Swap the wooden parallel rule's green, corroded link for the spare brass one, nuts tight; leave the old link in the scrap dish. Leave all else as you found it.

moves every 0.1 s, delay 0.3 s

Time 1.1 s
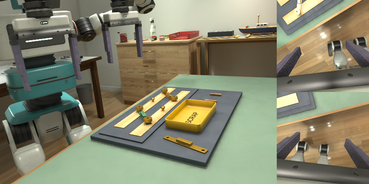C517 R443540402500600500419500441128e369483394 L490539474500600500419500441128e515484544

hold
B503500495
B512500482
B524499465
R500501497 B534498450
L500501497 B540498440
R499500499 B543498435
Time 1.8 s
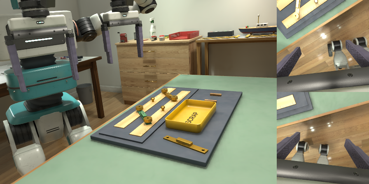C517 R441539397500600500417500444128e368483393 L490539468500600499417500444128e516484539

B542498436
B538498443
B530498454
B520499469
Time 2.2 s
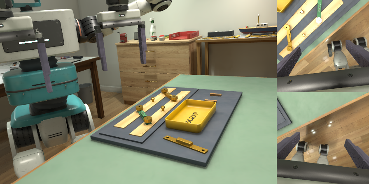C517 R429540373500600500408500460128e357483383 L490539433500600500408500460128e528484502

L500499502 B508500486
R502499502 L501499503
hold
L500500500
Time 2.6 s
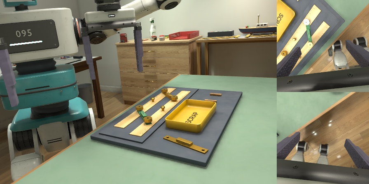C517 R418540358500600501404500472128e346484377 L486539411500600500404500472128e533484469

R499501499
hold
hold
hold
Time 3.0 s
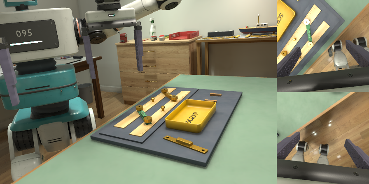C517 R418540359500600500404500472128e346483377 L486539412500600500404500471128e533484469

L502504502500524500460
L504508504500549500460
L506513505500557500460e504511506
L508515506500558500460e504511508
L508516507500558500460e505513510
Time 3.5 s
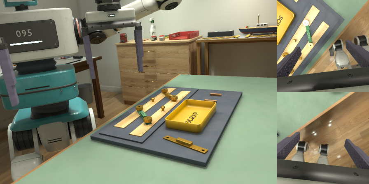C517 R418540359500600500404500472128e346483377 L486540412500600500401500485128e534485469

L508517507500558500460e504512510
L508517507500558500460
L508517507500558500460
L508516507499558500478
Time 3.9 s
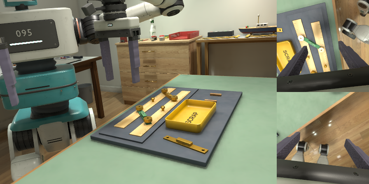C517 R418540359500600500404500472128e346483377 L489546414500600500425500566088e536491473

L508516507499558500500
L508516507500558500500e502509512
L508517507500558500500e501507512
L508517507500558500500e501506513
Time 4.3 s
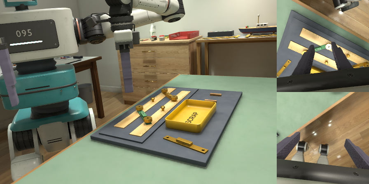C517 R418540359500600500404500472128e346484377 L493553417500600500504500600048e537497477

L508516507500558500500
L507513505499558500500
L505510504499554500500
L503505502500533500500
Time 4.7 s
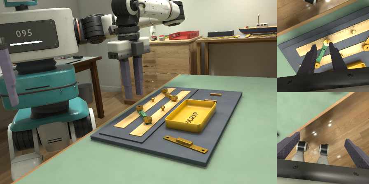C517 R418540359500600500404500472128e346484377 L497561420500600500579500561034e538500483

L501501501500512500500
L500500500
hold
L499501500
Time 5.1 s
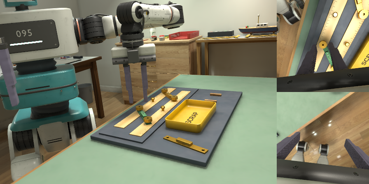C517 R418540359500600500404500472128e346484377 L499565422500600500600500494034e539503486

L499506500500502500500
L499512500500504500500
L500513500
L500510500
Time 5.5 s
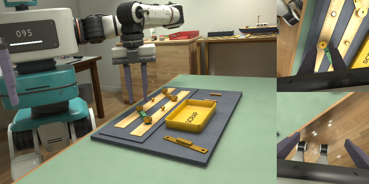C517 R418540359500600500404500472128e346484377 L499566422500600500600500491034e539503486

L500505500
hold
hold
L500500500500500500466
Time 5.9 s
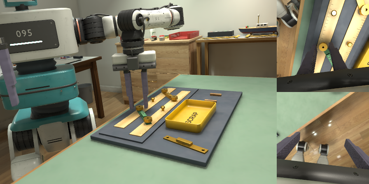C517 R418540359500600500404500472128e346484377 L499571422500600500599500488034e539504486

hold
hold
hold
hold
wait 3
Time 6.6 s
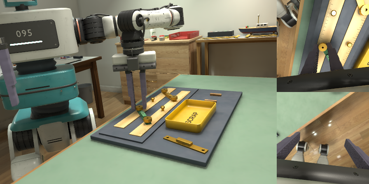C517 R418540359500600500404500472128e346484377 L499571422500600500599500488024e539504486

L500500500500476500500
L500500500500451500500
L500500500500442500500e499497499
L499500500500442500500
L499500500500442500500
L499499500500441500500
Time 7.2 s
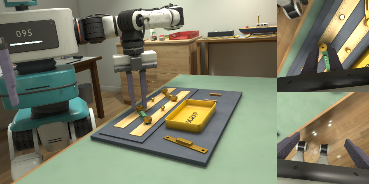C517 R418540359500600500404500472128e346484377 L499571422500600500597500524023e539505486

L499499500500441500500
L500499500500442500500
L500499500500442500500e499495499
L499499499500441500500
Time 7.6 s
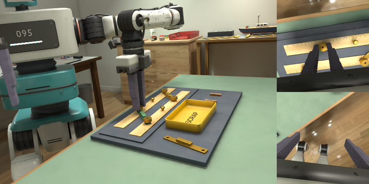C517 R418540359500600500404500472128e346484377 L499571422500600500543500590023e539504486

L499499499500441500500
L500499499500442500500
L500499499500442500500
L500499499500441500500
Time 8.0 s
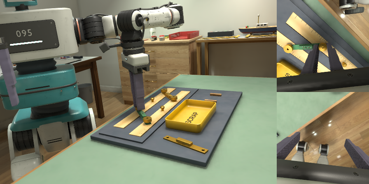C517 R418540359500600500404500472128e346483377 L499571422500600500458500591023e539503486

L500499499499441500500
L500499499499441500500e499497501
L500499499500442500500
L500499499500442500500
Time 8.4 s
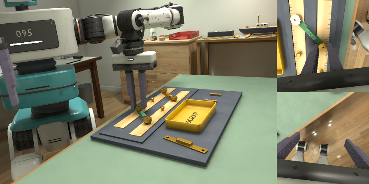C517 R418540359500600500404500472128e346483377 L499571422500600501403500525023e539504486

L500499499500441499500
L501499499500441499500
L501499499500442499500
L501499499500441500500
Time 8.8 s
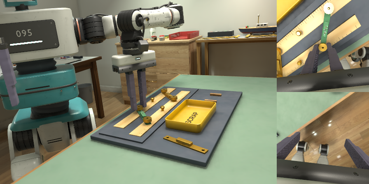C517 R418540359500600500404500472128e346483377 L499570422500600501419500441023e539503486

L500499500500441500500e500497502
L500499500500446500510
L500499500500466499508
hold
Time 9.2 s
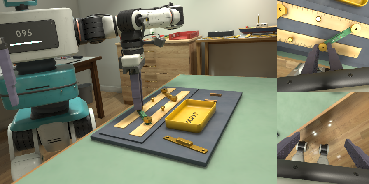C517 R418540359500600500404500472128e346483377 L499570422500600500495500400023e539504486

L500499500500498500500
hold
hold
hold
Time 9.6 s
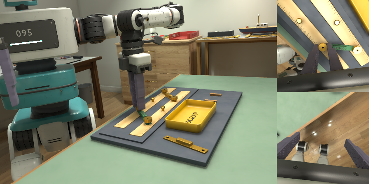C517 R418540359500600500404500472128e346483377 L499570422500600500546500411023e539503486

hold
L500500500500504500500
L500498500500525500500
L500497501500547500500
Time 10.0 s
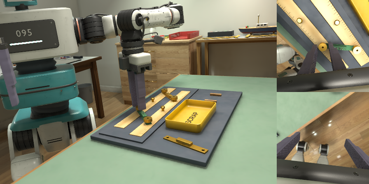C517 R418540359500600500404500472128e346483377 L499570422500600500546500411031e539503486

L500498501500557500500
L500499500500558500500
L500500500500558500500e499497499
L500500500500559500500
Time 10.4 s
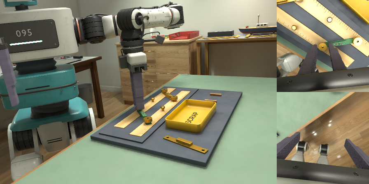C517 R418540359500600500404500472128e346483377 L499569422500600500511500401031e539503486

L500499500500559500500
L500500500500559500500
L500500500500559500500
L500500500500558500500
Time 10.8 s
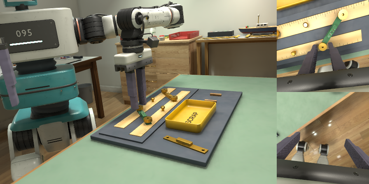C517 R418540359500600500404500472128e346483377 L499569422500600500430500428031e539503486

L500500500500558500500e499496499
L500500500500559500500
L500500500500559500500
L500501500500559500500
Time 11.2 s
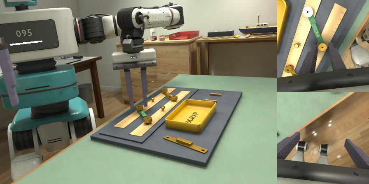C517 R418540359500600500404500472128e346483377 L499569422500600500400500509031e539504486

L500500500500558500500
L500500500500558500500
L500500500500559500500
L500500500500559500500
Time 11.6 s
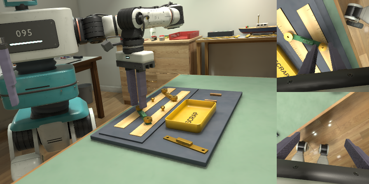C517 R418540359500600500404500472128e346483377 L499569422500600500444500583031e539503486

L500499500499559500500e499497501
L500500500499558500500
L500500500500558500500
L500501500500559500500
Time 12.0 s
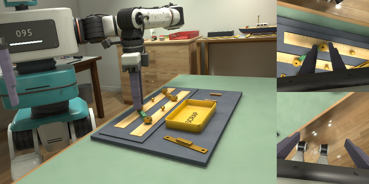C517 R418540359500600500404500472128e346483377 L499569422500600501529499596031e539504486

L500502500500559500500
L500503500500554500468
L500502500500534500500
L500501500500512500500
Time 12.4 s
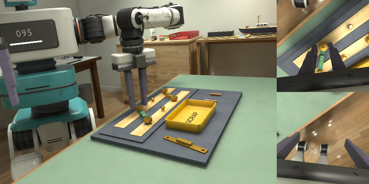C517 R418540359500600500404500472128e346483377 L499569422500600500593500538031e539504486

hold
hold
hold
L499500500500475501500e499497500
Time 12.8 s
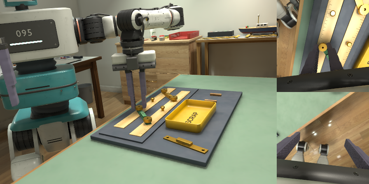C517 R418540359500600500404500472128e346483377 L499570422501600500599499486023e539505486

L499500500500451501500
L499500500500443500500
L499500500500442500500
L499500499500441500500
L499500499500441500500e500497500
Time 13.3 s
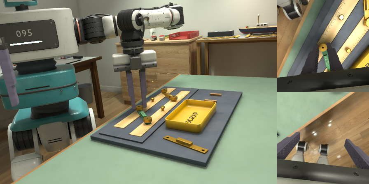C517 R418540359500600500404500472128e346484377 L499570422500600500597500523023e539504486

L499500499500442500500
L499500499500442500500
L499500499500441500500
L499500499500441500500
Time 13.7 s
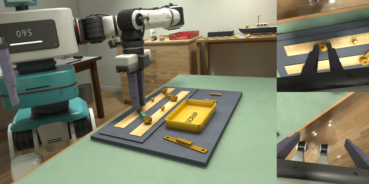C517 R418540359500600500404500472128e346483377 L499570422500600500544500590023e539504486

L499500499500441500500
L499500499500442500500e500498500
L500500499499442500500
L500500499499441500500
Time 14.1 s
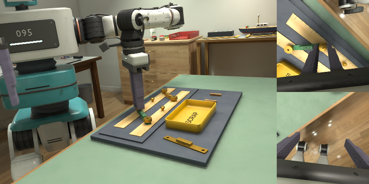C517 R418540359500600500404500472128e346483377 L499570422500600500459500591023e539504486

L500500499500441500500
L500500499500441500500e499497498
L500500499500441500500
L500500499500442500500
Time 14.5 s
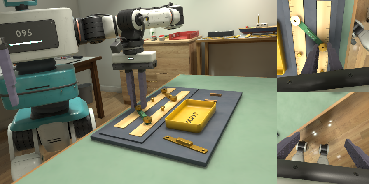C517 R418540359500600500404500472128e346483377 L499570422500600500404500526023e539504486

L500500499500442500500
L500500499500441500500
L500500499500441499500
L500500499500442499500e500497500
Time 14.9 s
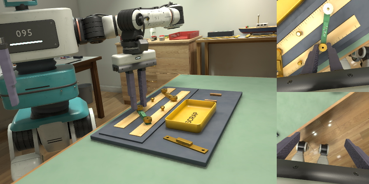C517 R418540359500600500404500472128e346483377 L499570422500600501418500442023e539503486

L500500499500442500500
L500500500500445500510
L500500500500466500509
L500500500500488500500
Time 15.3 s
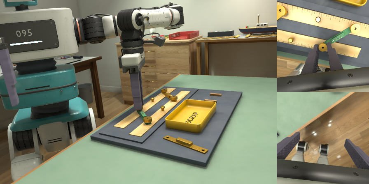C517 R418540359500600500404500472128e346484377 L499570422500600500493500400023e539503486

hold
hold
hold
L500499500500504500500
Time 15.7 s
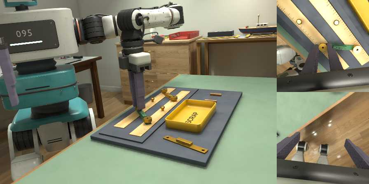C517 R418540359500600500404500472128e346484377 L499570422500600500544500410023e539503486

L500498500500525500500
L500497499500547500500
L500498500500556500500e500498501
L500499500500558500500
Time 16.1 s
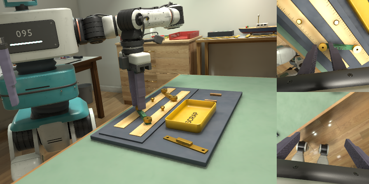C517 R418540359500600500404500472128e346484377 L499570422500600500542500409032e539503486

L500500500500559500500
L500501500500559500500
L500500500500558500500
L500500500500558500500e499498498
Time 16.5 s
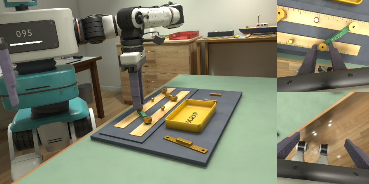C517 R418540359500600500404500472128e346484377 L499569422500600500466500406032e538503486

L500500500500558500500
L500500500500559500500
L500500501500559500500
L500500500500558500500
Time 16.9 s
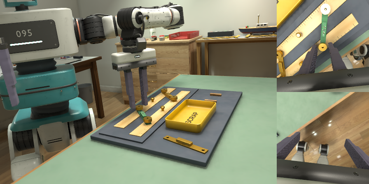C517 R418540359500600500404500472128e346484377 L499569422500600500406500466032e539503486

L500500500500558500500e500498500
L500500500500559500500
L500500500500559500500
L500500500500558500500
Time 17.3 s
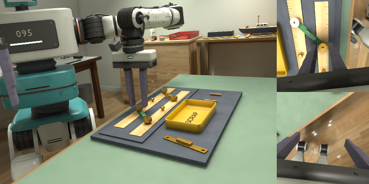C517 R418540359500600500404500472128e346484377 L499569422500600500414500552032e539504486

L500500500499558500500
L500500499499559500500e500499502
L500500500500559500500
L500500500500558500500
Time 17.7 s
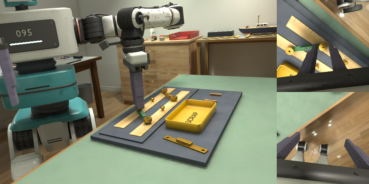C517 R418540359500600500404500472128e346483377 L499569422500600501486499599032e539504486

L500500500500558500500
L500500500500558500500
L500502500500559500500e500498501
L500504500500555500468
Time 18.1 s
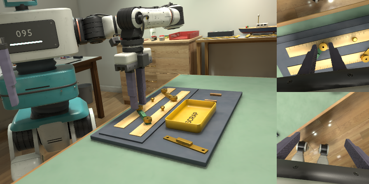C517 R418540359500600500404500472128e346484377 L499569422500600500568500574032e539504486

L500502500500534500500
L500501500
hold
hold
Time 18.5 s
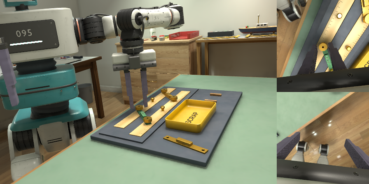C517 R418540359500600500404500472128e346483377 L499570422500600500600500496032e539504486

hold
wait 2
L500500500500476501500
L500500500499451501500
L500500500500442500500
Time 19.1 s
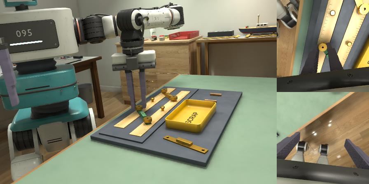C517 R418540359500600500404500472128e346483377 L499570422500600500599500486023e539504485

L500500500500442500500
L500500500500442500500e499496500
L500500500500442500500
L499500500500442500500
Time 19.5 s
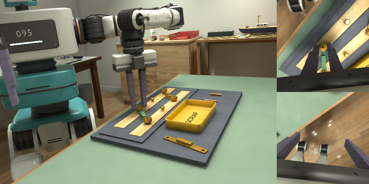C517 R418540359500600500404500472128e346483377 L499570422500600500590500543023e539504486

L499500500500441500500
L499500500500441500500
L499500500500442500500
L499500500500442500500
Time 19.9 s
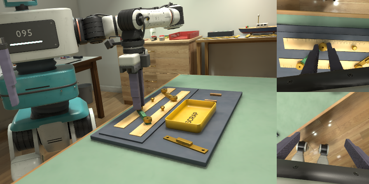C517 R418540359500600500404500472128e346484377 L499570422500600500525500597023e539504486

L499500499500441500500e500497500
L499500499500441500500
L499500499500442500500
L499500499500442500500
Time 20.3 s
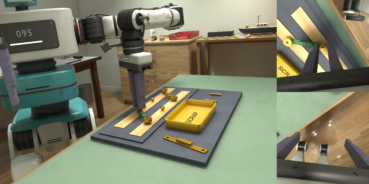C517 R418540359500600500404500472128e346484377 L499570422500600500441500580023e539504486

L499500499500442500500
L500500499500441500500e500497501
L500500499500441500500
L500500499500442500500
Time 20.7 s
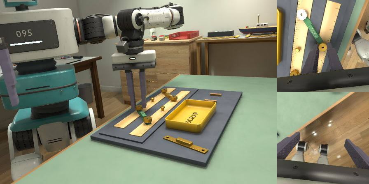C517 R418540359500600500404500472128e346484377 L499570422500600500400500505023e539504486

L500499499500442500500
L500499499500441500500
L500499499500441500500
L500499499500442500500e499496499
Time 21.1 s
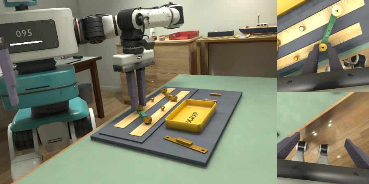C517 R418540359500600500404500472128e346483377 L499570422500600500433500426023e539503486

L500499499500446500510
L500499499500466500509
L500500500500487500500
hold
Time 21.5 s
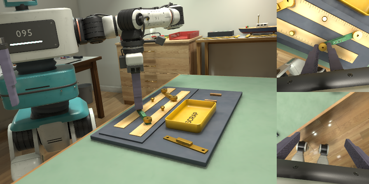C517 R418540359500600500404500472128e346483377 L499570422499600500514500401023e539503486

L500500501500505500500
L500498500500525500500
L500497500500547500500
L500498500500557500500
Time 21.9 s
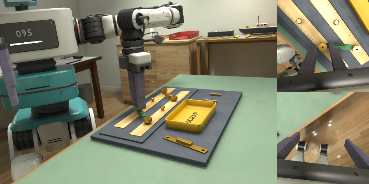C517 R418540359500600500404500472128e346483377 L499570422500600500544500410033e539503486

L500499500500558500500
L500500500500558500500
L500500500500558500500e500498500
L500500500500559500500
